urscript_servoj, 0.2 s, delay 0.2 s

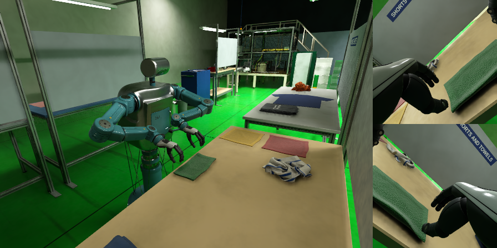R joints 86 67 -115 144 -11 -78 103, 453 -240 875, 44 -1 -90, 90 -3 44, 43, tips 15 18 124, 21 76 125, 4 76 125. L joints 84 7 -105 119 9 -107 107, 459 -30 879, 43 -1 -90, -90 3 -43, 43, tips 15 -18 124, 21 -76 125, 4 -76 125. Torso joints 247. Base. Camera 1040 -1016 1435, -52 78 -34, 84 55 -3
servoj([1.5064, 1.1707, -2.0102, 2.5080, -0.1851, -1.3638, 1.8014]) # right
rq_move(141) # right
set_thumb([0.015, 0.018, 0.124]) # right
set_index([0.021, 0.076, 0.125]) # right
set_middle([0.004, 0.076, 0.125]) # right
servoj([1.4663, 0.1269, -1.8325, 2.0691, 0.1581, -1.8641, 1.8692]) # left
rq_move(140) # left
set_thumb([0.015, -0.018, 0.124]) # left
set_index([0.021, -0.076, 0.125]) # left
set_middle([0.004, -0.076, 0.125]) # left
set_torso([0.247])
set_base([0.000, 0.000, 0.0000])

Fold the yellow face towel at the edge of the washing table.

servoj([1.5193, 1.1562, -1.9979, 2.5001, -0.1446, -1.3623, 1.7932]) # right
rq_move(140) # right
servoj([1.4761, 0.1443, -1.8270, 2.0725, 0.1734, -1.8475, 1.8654]) # left
rq_move(141) # left
set_thumb([0.015, -0.017, 0.124]) # left
set_base([0.000, 0.000, -0.0001])
